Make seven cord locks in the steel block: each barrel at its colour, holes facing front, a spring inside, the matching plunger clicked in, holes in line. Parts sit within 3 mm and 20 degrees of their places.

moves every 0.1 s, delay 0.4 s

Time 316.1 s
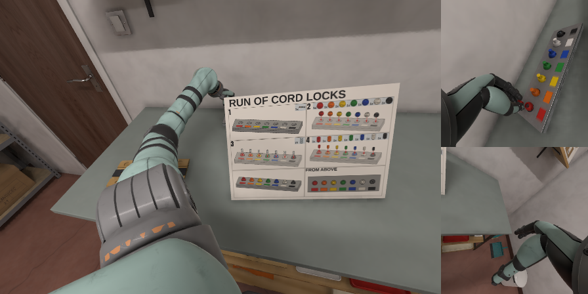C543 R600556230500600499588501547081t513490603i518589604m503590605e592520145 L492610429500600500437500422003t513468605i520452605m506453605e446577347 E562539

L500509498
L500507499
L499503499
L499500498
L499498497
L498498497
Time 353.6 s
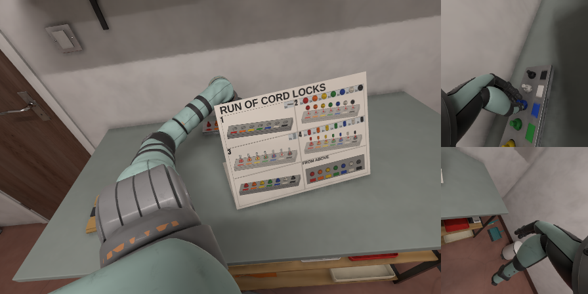C543 R600556230500600499588501547081t513490603i518589604m503590605e591520145 L504615418501600500444500417006t513469604i520450605m505451605e443581344 E562539

L499492499
L500486499
L500484499
L499485499
L499490498
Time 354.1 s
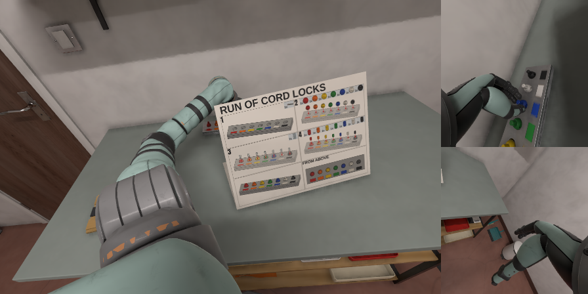C543 R600556230499600499588501547081t513490603i518589604m503590605e591520145 L504614418501600500444500417012t512473604i520448605m505448605e442581344 E562539

L500496498
L500498499
hold
L501498499
L505498499501500501500
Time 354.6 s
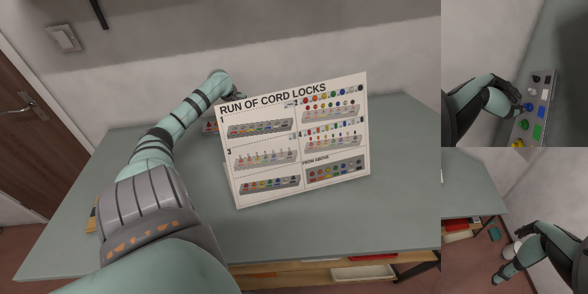C543 R600556230499600499588501547081t513490603i518589604m503590605e591520145 L504609418501600500444500417012t512473604i520448605m505448605e442578345 E562539

L511498499
L517499499
L520500500
L514503499
L506505498500500500500
L501503499
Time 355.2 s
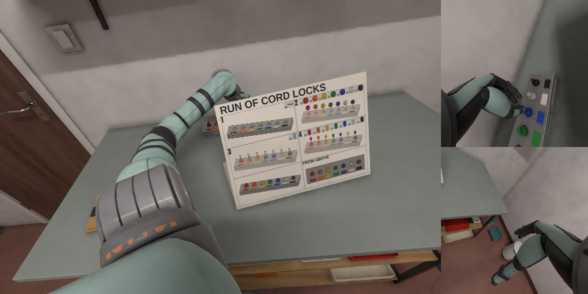C543 R600556230500600499588501547081t513490603i518589604m503590605e592520145 L509609419500600501444500417012t512473604i520448605m505448605e446578347 E562539

hold
hold
hold
L499501498
L499504498
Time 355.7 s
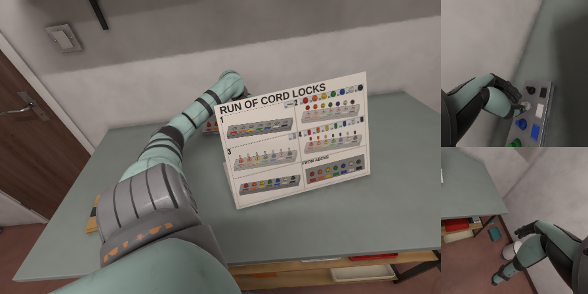C543 R600556230500600499588501547081t513490603i518589604m503590605e591520145 L512611419499600500444500417012t512473604i520448605m505448605e449579347 E562539

L500505498
L500504498500499500500
L499502499
L499499499
hold
hold
